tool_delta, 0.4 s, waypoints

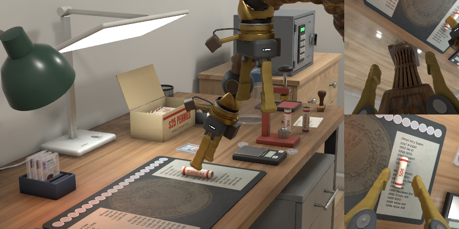R 65 444 1309, -37 91 20, 47 -1 88, 50. L 156 252 1086, 0 100 0, -30 0 95, 100. Camera 496, -1 25 97, 100 2 0

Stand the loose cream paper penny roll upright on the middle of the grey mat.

R490500524 L500500500
